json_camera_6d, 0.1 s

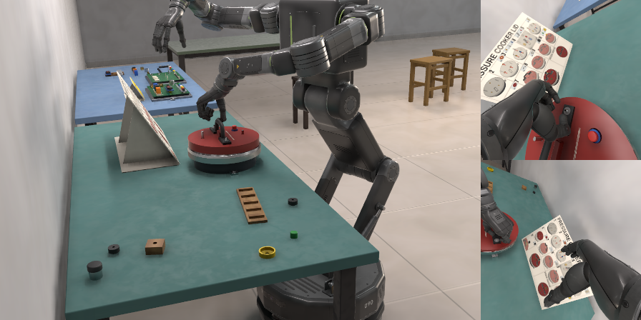R -240 -409 1906, 5 94 34, -54 31 -78, 96, tips 15 -12 123, 21 106 124, 4 106 125, -13 107 122, -28 104 102. L -92 -127 1804, 5 94 34, 84 15 -53, 14, tips 17 -26 107, 17 -68 107, 7 -44 74, -10 -40 66, -21 -39 59. Base. Camera 609, -5 -94 -34
{"right": {"position": [-0.240, -0.409, 1.906], "rotation": [0.841, 0.145, -0.521, -0.539, 0.310, -0.783], "gripper": 0.096, "thumb": [0.015, -0.012, 0.123], "index": [0.021, 0.106, 0.124], "middle": [0.004, 0.106, 0.125], "ring": [-0.013, 0.107, 0.122], "little": [-0.028, 0.104, 0.102]}, "left": {"position": [-0.092, -0.127, 1.804], "rotation": [0.545, -0.310, 0.779, 0.837, 0.146, -0.528], "gripper": 0.014, "thumb": [0.017, -0.026, 0.107], "index": [0.017, -0.068, 0.107], "middle": [0.007, -0.044, 0.074], "ring": [-0.010, -0.040, 0.066], "little": [-0.021, -0.039, 0.059]}, "base": [0.000, 0.000, 0.000]}

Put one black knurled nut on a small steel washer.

{"right": {"position": [-0.240, -0.409, 1.906], "rotation": [0.841, 0.146, -0.521, -0.539, 0.309, -0.784], "gripper": 0.096, "thumb": [0.015, -0.012, 0.123], "index": [0.021, 0.106, 0.124], "middle": [0.004, 0.106, 0.125], "ring": [-0.013, 0.107, 0.122], "little": [-0.028, 0.104, 0.102]}, "left": {"position": [-0.093, -0.143, 1.799], "rotation": [0.545, -0.311, 0.779, 0.837, 0.145, -0.528], "gripper": 0.015, "thumb": [0.017, -0.026, 0.106], "index": [0.017, -0.067, 0.107], "middle": [0.007, -0.044, 0.074], "ring": [-0.010, -0.040, 0.066], "little": [-0.021, -0.039, 0.060]}, "base": [0.000, 0.000, 0.000]}
